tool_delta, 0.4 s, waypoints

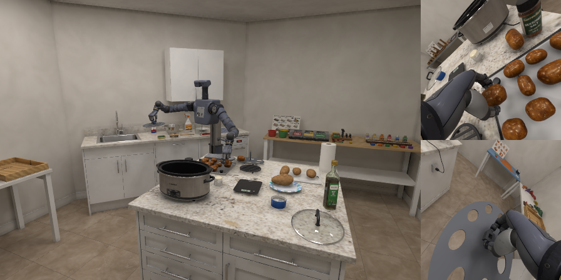R -605 412 2617, 0 100 0, -47 0 -88, 9, tips 15 30 124, 15 62 126, 7 45 63, -10 43 56, -22 42 51. L 122 634 1965, 0 100 0, 34 0 94, 43, tips 15 -17 124, 24 -74 125, 6 -75 125, -10 -42 56, -22 -41 51. Base. Camera 715, 0 22 97, 100 0 0

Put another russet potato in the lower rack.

R500499499500500500491t503531488i507468484m500500500r500500500l500500500 L481540441505501501485t501481497i499509498m500510497r500498499l500500500 B500500500
